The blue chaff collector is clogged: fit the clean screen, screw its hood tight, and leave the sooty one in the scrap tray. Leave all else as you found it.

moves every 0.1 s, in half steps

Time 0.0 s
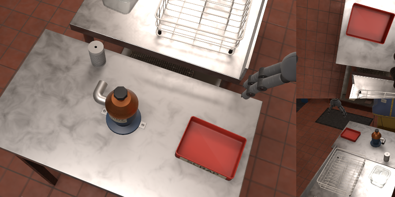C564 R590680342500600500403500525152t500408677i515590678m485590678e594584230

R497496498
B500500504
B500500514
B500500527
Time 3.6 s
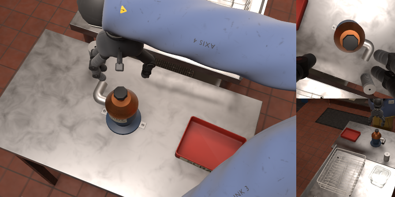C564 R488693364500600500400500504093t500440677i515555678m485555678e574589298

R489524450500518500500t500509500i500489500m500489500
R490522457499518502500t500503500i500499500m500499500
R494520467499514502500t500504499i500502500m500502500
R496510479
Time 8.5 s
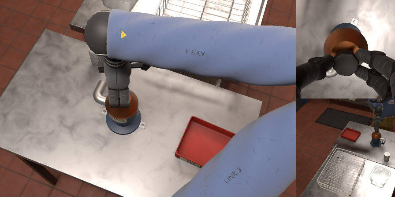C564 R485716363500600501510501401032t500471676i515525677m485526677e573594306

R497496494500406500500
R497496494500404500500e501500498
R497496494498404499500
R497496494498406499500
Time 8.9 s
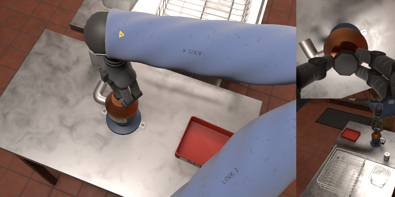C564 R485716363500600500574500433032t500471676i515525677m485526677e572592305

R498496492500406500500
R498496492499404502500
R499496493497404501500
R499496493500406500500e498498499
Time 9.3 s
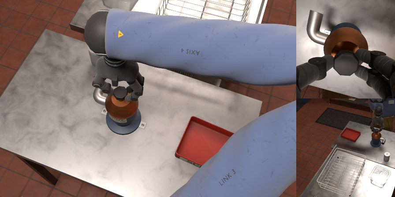C564 R485716363500600500600500499032t500471676i515525677m485526678e570589303

R499496493500406500500
R499496493500406500500
R499496493500406500500
R499496493500406500500
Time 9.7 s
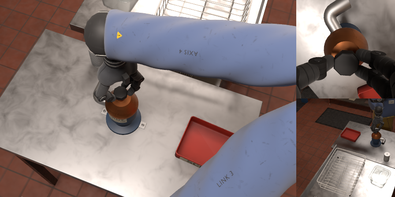C564 R485716362500600501575500566032t500472676i515526678m485526678e569587302

R500496496498406499500e497498498
R500496496498412499500
R500496496500446500500
R500496496500482500500
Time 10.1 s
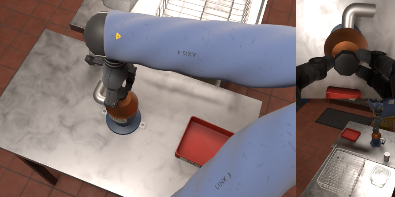C564 R485716362500600501533499594032t500472676i515526678m485527678e568586301

hold
hold
Rt500515496i500489497m500489497e508512509
Rt500501500i500499500m500499500e517520514
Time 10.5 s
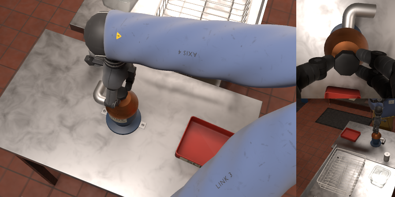C564 R485716362500600500533500594033t500471676i515526678m485527678e569587302

Rt500498500i500501500m500501500e519524515
R499498497500508500500t500498500i500502500m500502500e521530519
R499498497500540500500t500497500i500503500m500503500e524536523
R499496497500574500500t500495500i500506500m500505500
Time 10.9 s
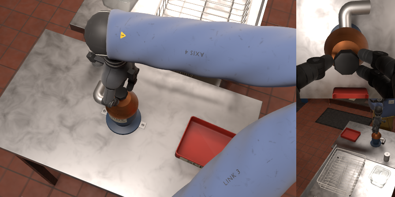C564 R485716362500600500553500585040t500468676i515530678m485530678e573593305

R499498497500590500500i500506500e510518510
R498498496501592498500t500498500i500504500
R498498496501592498500i500501500
R497496498500592500500e511516509
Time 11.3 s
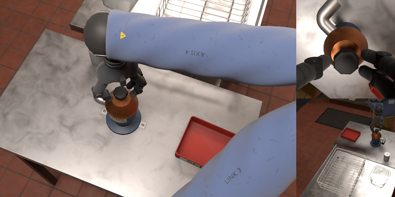C564 R485716362500600501596500529047t500465676i515534678m485534678e574594306

R498496499500592500500
R499498497500592500500
R498498496500592500500
R498498496500592500500e509516508
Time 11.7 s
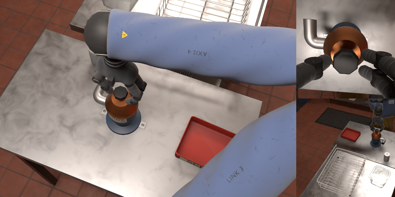C564 R485716362500600500591500459047t500465676i515534678m485534678e575596308

R499496497501592498500
R499496497501590498500
R498498496500592500500e511518509
R498498496500592500500
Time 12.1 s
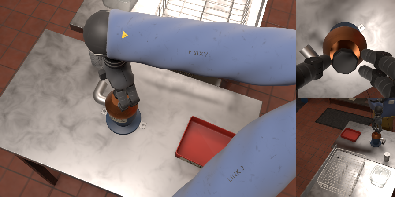C564 R485716362500600500542500409047t500465676i515534678m485534678e576598309

R500498500500592500500
R498496499500592500500
R498496496501592498500e509514508
R498496496501590498500
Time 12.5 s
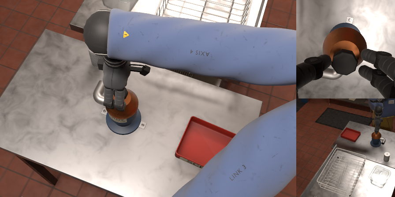C564 R485716362500600500472500404047t500465676i515534678m485534678e577600310

R499498497500590500500
R499498497500592500500
R499498497500592500500
R498498496500592500500e509516508
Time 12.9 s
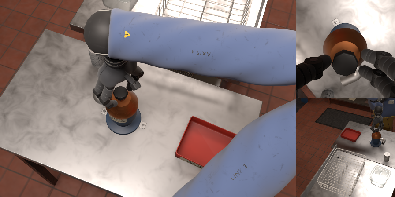C564 R485716362500600500416500446047t500465676i515534678m485534678e578601310

R498498496500592500500
R498498499500592500500
R498496499501592498500e508514507
R498496496501592498500
